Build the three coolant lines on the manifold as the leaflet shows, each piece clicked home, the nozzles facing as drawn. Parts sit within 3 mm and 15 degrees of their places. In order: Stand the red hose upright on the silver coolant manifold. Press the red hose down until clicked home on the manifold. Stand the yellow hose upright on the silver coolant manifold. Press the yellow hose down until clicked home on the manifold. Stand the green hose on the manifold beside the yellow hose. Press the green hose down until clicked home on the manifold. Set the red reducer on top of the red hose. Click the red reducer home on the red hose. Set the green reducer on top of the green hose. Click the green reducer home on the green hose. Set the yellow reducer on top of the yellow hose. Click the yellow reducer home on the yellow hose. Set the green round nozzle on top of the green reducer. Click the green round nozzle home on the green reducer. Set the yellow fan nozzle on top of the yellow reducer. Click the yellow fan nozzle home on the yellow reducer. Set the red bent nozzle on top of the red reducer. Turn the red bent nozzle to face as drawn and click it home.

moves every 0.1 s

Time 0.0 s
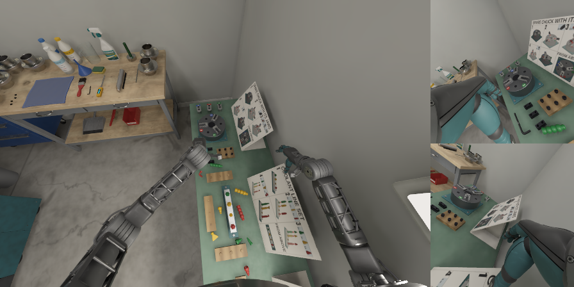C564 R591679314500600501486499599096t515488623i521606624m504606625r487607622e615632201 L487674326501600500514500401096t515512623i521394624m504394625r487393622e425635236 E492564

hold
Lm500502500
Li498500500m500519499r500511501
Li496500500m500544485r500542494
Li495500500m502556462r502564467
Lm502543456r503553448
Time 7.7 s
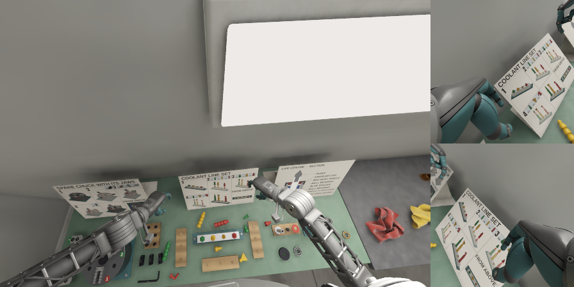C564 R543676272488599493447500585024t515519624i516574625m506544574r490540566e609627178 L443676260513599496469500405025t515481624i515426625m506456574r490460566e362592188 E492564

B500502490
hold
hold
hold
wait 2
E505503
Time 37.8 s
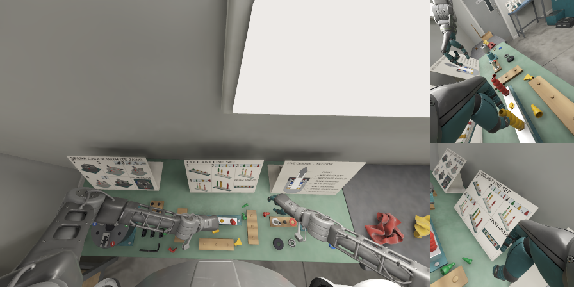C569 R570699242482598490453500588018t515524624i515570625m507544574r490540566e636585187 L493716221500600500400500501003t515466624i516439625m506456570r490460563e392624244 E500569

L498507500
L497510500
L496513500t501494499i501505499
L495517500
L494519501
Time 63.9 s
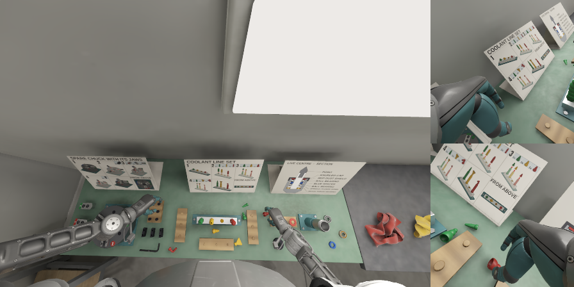C569 R574737228492600499482500598023t515521624i515573625m507544574r490540566e600616155 L424698243518598490452500412018t515477624i515430626m506457574r490459566e354578209 E500569

R499522500
R500518500
R500516500
R500515500
R499509500
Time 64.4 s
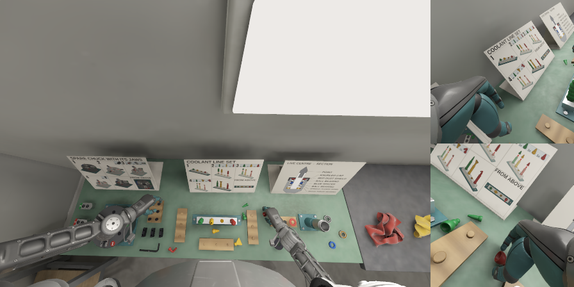C569 R573746228492600499482500598023t515521624i515573625m507544574r490540566e595623158 L424698243518598490452500412018t515477624i515430626m506457574r490459566e354578209 E500569

hold
R500503499t500500501
Ri499501501
hold
R500501499t500505500i500496500
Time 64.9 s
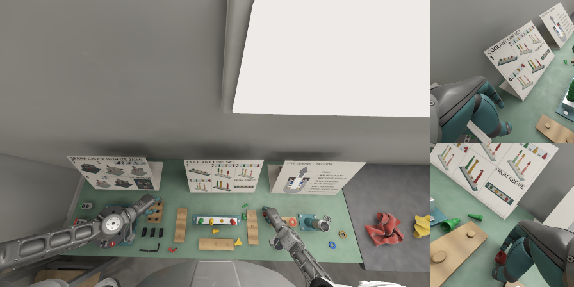C569 R573746228492600499482500598023t515520625i515572625m507544574r490540566e595623158 L425699243518598490452500412018t515477624i515430626m506457574r490459566e354578209 E500569

R501498499i500495500
R501496499t500506500
Rt500505500i500495500 L500500500
Rt500504500i500495500
R500500500t500505500i500495500
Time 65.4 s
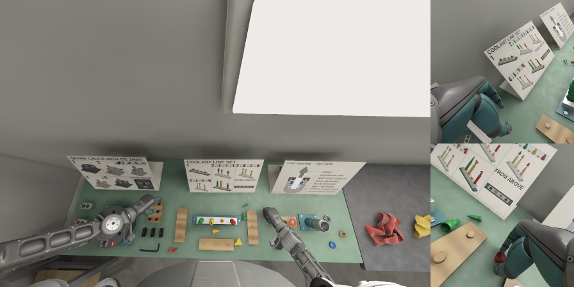C569 R573745228492600499482500598012t515528625i515566626m507544574r490540566e595622157 L424698243518598490452500412018t515477624i515430626m506457574r490459566e354578209 E500569

Rt500505500i500495500
Rt500503499i500497499
Rt501509497i502490497m500500498r500500499
R500498500t501515495i502485495m500500497r500500497
R497487499500498495500t502517495i503483495
R493475499501495490500i502483494m500500497r500500497
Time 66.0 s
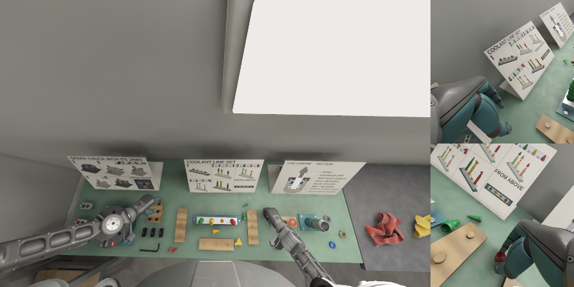C569 R573743228494600499482500598009t515530624i515564625m507544572r490541563e596621156 L424699243518598490452500412018t515477624i515430626m506457574r490459566e354578209 E500569

R486467497503492484500m500500497r500500497e490483475
R481466496505490480500t501517495m500500497e476484470
R477468495507489477500m500500497r500500497e459487467
R477471495508489477500
R478477495508489478500i503484495m500500497r500501497e441490472
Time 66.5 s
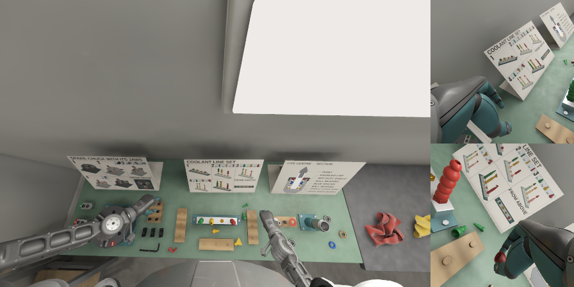C569 R566729226524597508467500595009t515529624i515563625m507544568r490541560e582614142 L424699243518598490452500412018t515477624i515430626m506457574r490459566e354578209 E500569

R480481495507490480500e447490480
R481484496507490482500t502517495m500500497r500501498e464491487
R480486495508490482500e491494495
R480487495510490482500m500501498r500501499e516500502
R479485495511489481500e528505508
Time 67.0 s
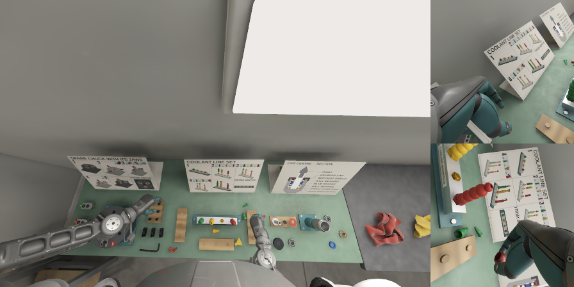C569 R556719224553580528451502587009t515529624i516563625m507544564r490542557e570610136 L424699243518598490452500412018t515477624i515430626m506457574r490459566e354578209 E500569

R477485495512488480500e522508510
R475486493513488480500e510509509
R475488493515488481500e500511508
R475489493515488481500
R474490493515488481500
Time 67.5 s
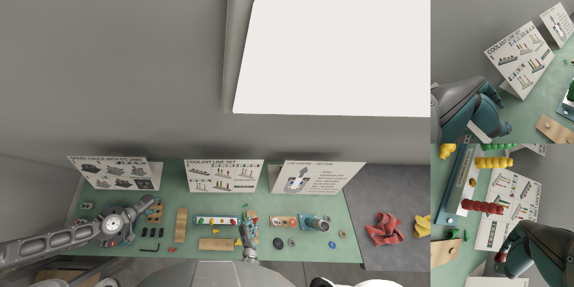C569 R545711222567549556435502576010t515529624i516563625m507545563r490543556e574615141 L424699243518598490452500412018t515477624i515430626m506457574r490459566e354578209 E500569

R473491494516488482500
R472493493517488483500e500523519
R471495493518488484500e502528526
R471497493518488484500e497529529
R471502493518488485500e489530532
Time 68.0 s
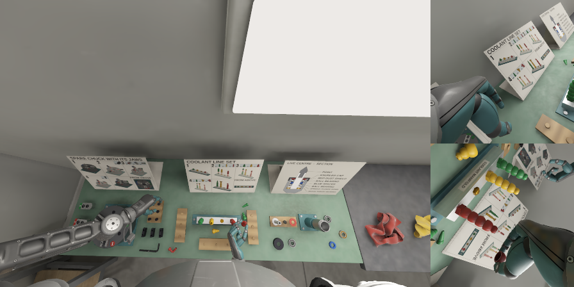C569 R530705219561509578421503561010t515529624i516563625m507545563r490543556e573626151 L425698243518598490452500412018t515477624i515430626m506457574r490459566e354578209 E500569

R471508494518488487500t504517495r500501499e483531536
R479515496515491490500e480530538
R487518498510494493500e478524534
R495513499505497496500e485513521
Re494505508
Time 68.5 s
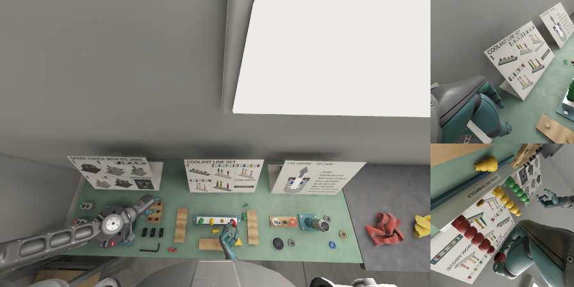C569 R520710218549482585414504550010t517529624i516563625m507545563r490544555e564639167 L424698243518598490452500412018t515477624i515430626m506457574r490459566e354578209 E500569

Rt501517495
hold
hold
R501505500
R502509500
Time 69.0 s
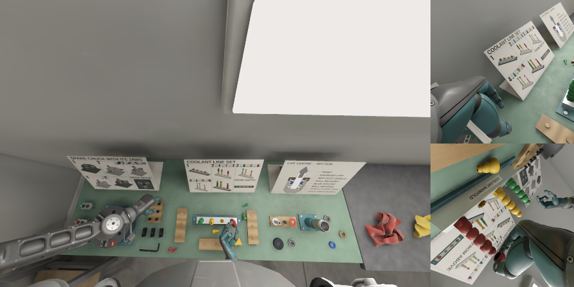C569 R521712218549482585414504550010t517529624i516563625m507545563r490544555e563639167 L424699243518598490452500412018t515477624i515430626m506457574r490459566e354578209 E500569

R501510501e492506511
R500509501e492506512
R500508501e491505510
R500508500e490504507
hold
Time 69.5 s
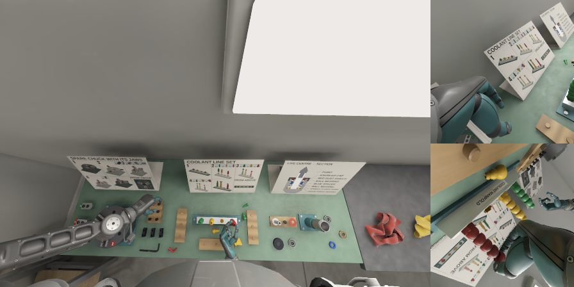C569 R521716218549482585414504550009t516530624i516564625m507545563r490544555e559642172 L424699243518598490452500412018t515477624i515430626m506457574r490459566e354578209 E500569

Rt500516495
hold
R500501499
hold
hold
Rt501508498i501491498
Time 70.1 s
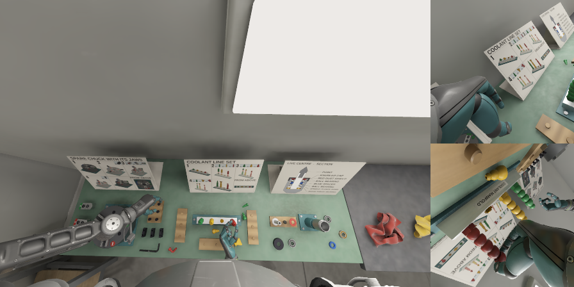C569 R521716218549482585414504550009t515530624i516564626m507545563r490544555e558642172 L424699243518598490452500412018t515477624i515430626m506457574r490459566e354578209 E500569

Rt501500500i501500500
Rt500498500i500502500
R500501499499500501500t500496500i500504500
R500500499494500504500t500493500i500506500m500499503r500499503
R500498500487501507500i500506499m500499506r500499505
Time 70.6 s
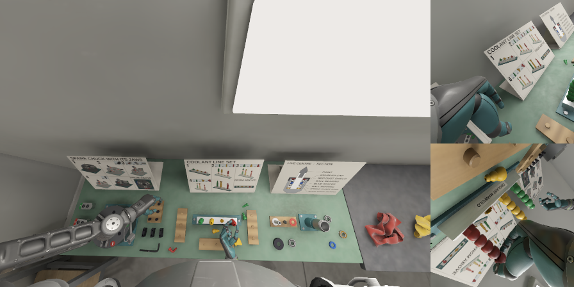C569 R521717218549485586414503550016t515526624i516569626m507545564r490543556e560641171 L424698243518598490452500412018t515477624i515430626m506457574r490459566e354578209 E500569

R501495500482501511500t500496500i500503499r500499505
R500493500479501513500i499501500m499500506r500499505
R500492501477500514500m499500505r500499505
R500491501476500515500m499500505r500499504
R501491502477501515500i500499500m500500502r500499503
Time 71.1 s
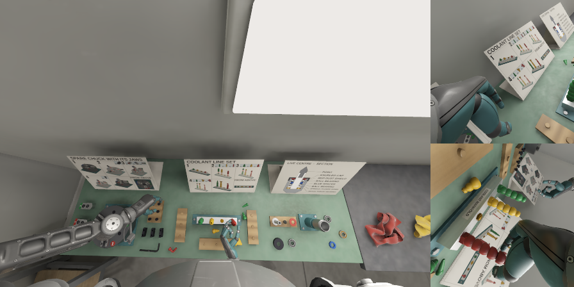C569 R521715218549527583414504550021t515522624i515573626m506544573r490541564e579632160 L424698243518598490452500412018t515477624i515430626m506457574r490459566e354578209 E500569

R501491502477501515500m500500502r500499502
R501492503477500514500m500500501
R501492503477500514500
R501492504477501514500
R501492503477501515500
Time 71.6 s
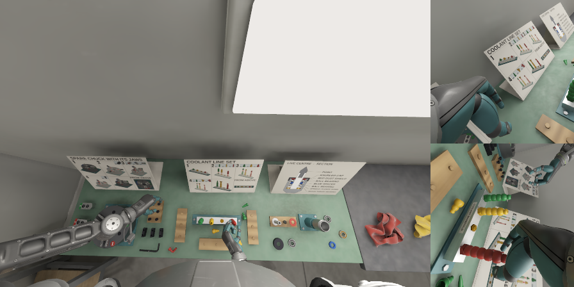C569 R521713218538568562414503550021t515522624i515572626m506543574r490540566e593622155 L424698243518598490452500412018t515477624i515430626m506457574r490459566e354578209 E500569

R502493504477501515500
R502494504477500515500
R502495504477500515500
R502497504477500515500
R502498504477500514500
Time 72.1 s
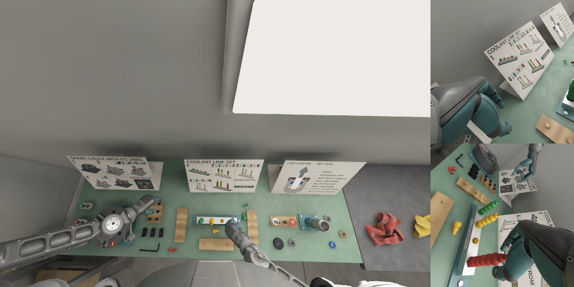C569 R522711219517594529413500550020t515522624i515572626m506543574r490540566e605618161 L424698243518598490452500412018t515477624i515430626m506457574r490459566e354578209 E500569

R501499504477500514500
R502500503480501512500
R502500502484501509500
R501501500491500505500
hold
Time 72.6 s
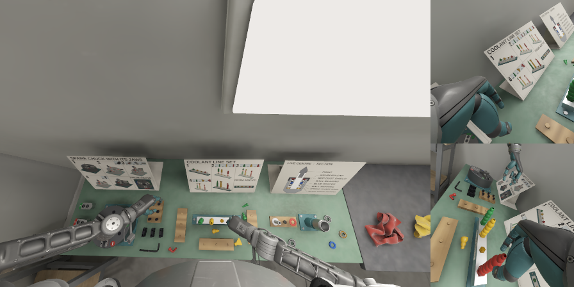C569 R522711219500600501413500550020t515522624i515572626m506543574r490540566e617619180 L424698243518598490452500412018t515477624i515430626m506457574r490459566e354578209 E500569

hold
R499500499
hold
Rt500505500i500494500
hold
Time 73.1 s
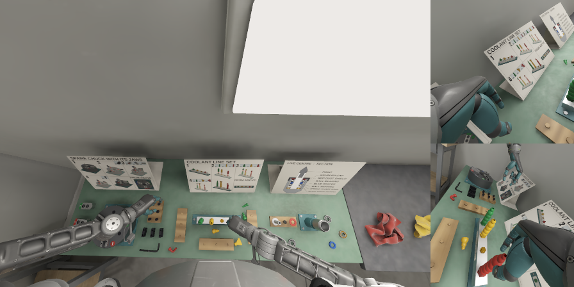C569 R522711219500600500413500550017t515524624i515569626m506543574r490540566e617619180 L424698243518598490452500412018t515477624i515430626m506457574r490459566e354578209 E500569

Ri500494500
Rt500504500i500494500
Rt499504500i500494500
Ri500493500
Rt500504500i501493500
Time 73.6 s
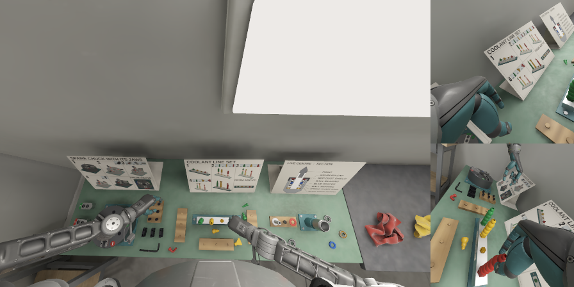C569 R522711219500600500413500550007t515530624i515561626m506544574r490540566e617619180 L424698243518598490452500412018t515477624i515430626m506457574r490459566e354578209 E500569

Rt500504500i501493499
Rt501500500i500496499
Rt501511497i502486495m500500498r500500499
Rt502523491i504476489m500500497r500500497
Rt503531486i506470484
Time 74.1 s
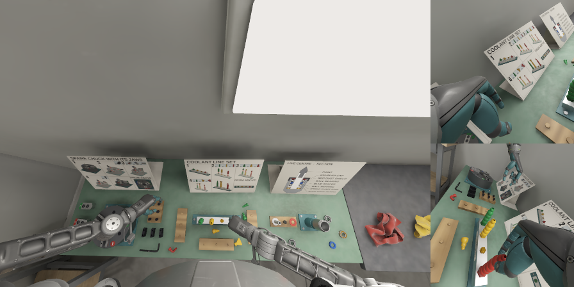C569 R522711219500600500413500550004t514532624i518557626m506544572r490540564e617619180 L424698243518598490452500412018t515477624i515430626m506457574r490459566e354578209 E500569

Rt504530487m500500497r500500497
Ri504469484m500500497r500500497
Rt506529488m500500497
Rm500500497r500500497
hold
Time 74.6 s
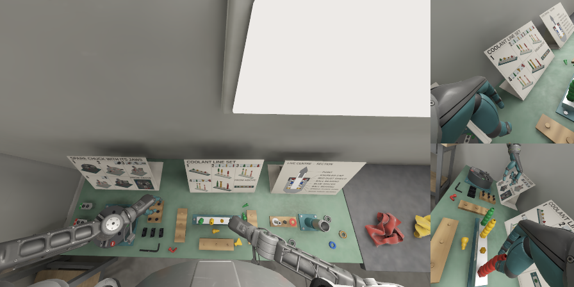C569 R521711219500600500413500550003t514532624i516557626m506544568r490540560e617619180 L424698243518598490452500412018t515477624i515430626m506457574r490459566e354578209 E500569

Rm500500497r500501497
R502503500
R502507499t506530487m500500497r500501498
R503510499
R504512498i506470485m500501497r500501499
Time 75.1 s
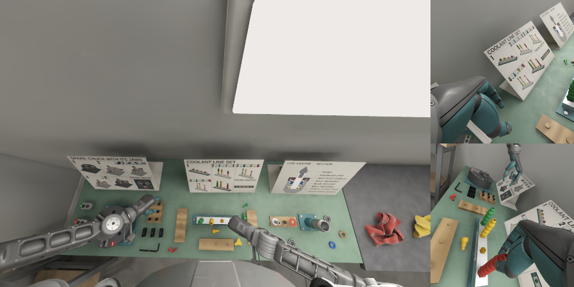C569 R521712219499600501413499550003t514533624i516557626m506544564r490542557e617619180 L425699243518598490452500412018t515477624i515430626m506457574r490459566e354578209 E500569

R504515498t505529488i506469484
R505518497
hold
hold
hold
R505511498
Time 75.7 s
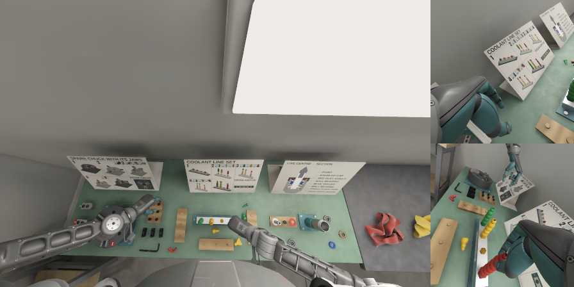C569 R521712219498600501414498550003t514533623i516557625m506545563r490542557e616619180 L425699243518598490452500412018t515477624i515430626m506457574r490459566e354578209 E500569

R504506499
R503501499
R502497500
R501496500
R501497500
hold
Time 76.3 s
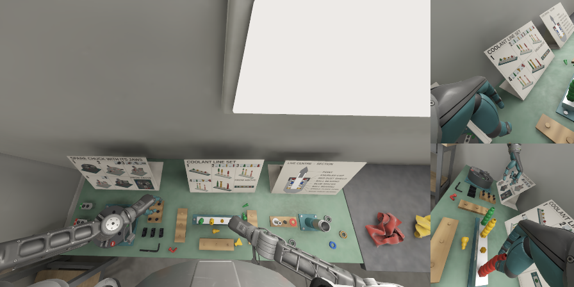C569 R522711219500600500413500550003t514533624i516558626m506545563r490542557e617619180 L424698243518598490452500412018t515477624i515430626m506457574r490459566e354578209 E500569

hold
R501499500t502515495i503483493
R501500500t500499500i500499500
Rt500498500i500502500
Rt500496500i499504500
Rt501491500i499511499m500500502r500499502
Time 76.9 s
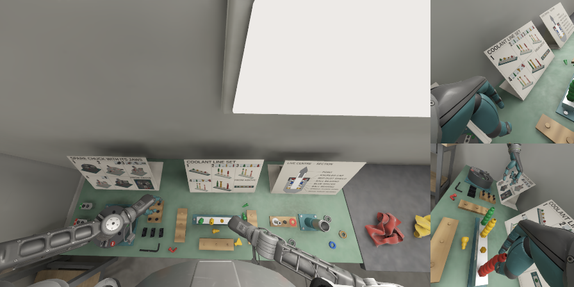C569 R522711219500600500413500550009t514530624i516562626m506545563r490542557e617619180 L424698243518598490452500412018t515477624i515430626m506457574r490459566e354578209 E500569

R500498500t501481500i499523498m500497504r500499505
R500489500t501485500m500500505r500498506
R501480500499501500500i500511500m500500506r500499506
R507478503498505500500i500501500m500500506r500499505
R513484506497510500500i500498501m500500506
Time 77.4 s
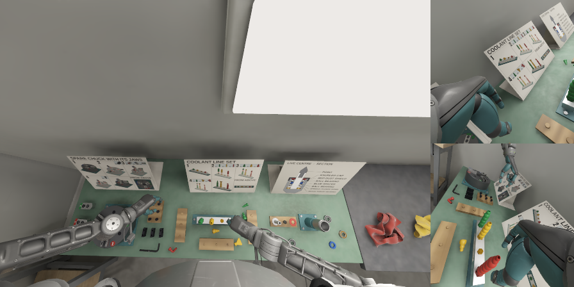C569 R523704220500600499416501554034t515513624i515581625m506543571r490540565e619616180 L424698243518598490452500412018t515477624i515430626m506457574r490459566e354578209 E500569

R521501509495517500500m500500504
R527518510493522500500
R529528511493524501500
R528530511493524501500
R526530511493525502500
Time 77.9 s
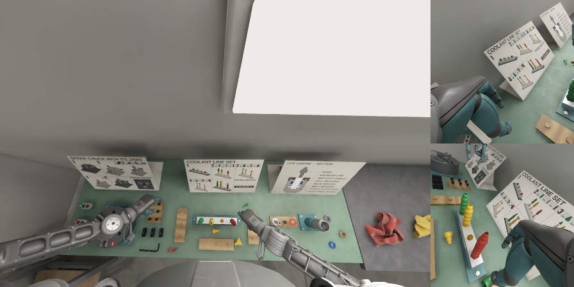C569 R536714224496599487441508581034t515513624i515580626m506544574r490540566e618613173 L424698243518598490452500412018t515477624i515430626m506457574r490459566e354578209 E500569

R525531510493525502500
R525533509493525503500
R525534509494523503500
R520531508496519503500
R514525505497513502500
